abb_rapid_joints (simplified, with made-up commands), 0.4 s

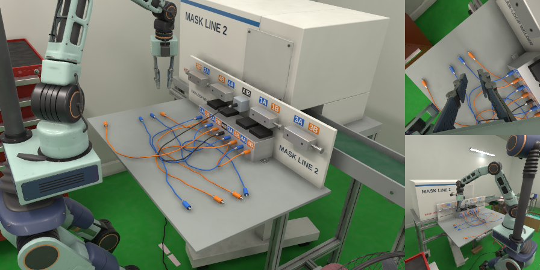R joints -47 25 -25 97 16 58 -54, 475 255 167, 3 9 -100, 94 -34 0, 29. Torso joints 294. Base. Camera -151 -991 696, 48 73 -48, 85 -53 5
MoveAbsJ [-47.0,24.6,-24.7,96.5,16.2,58.1,-53.6], v10, fine, tool0;
g_MoveTo 29.5;
Set_torso [294.4];
Set_base [0.0,0.0,0.0];

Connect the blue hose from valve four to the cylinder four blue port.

MoveAbsJ [-46.1,29.4,-18.8,99.2,17.3,50.8,-67.7], v200, fine, tool0;
Set_base [-0.1,0.0,0.0];
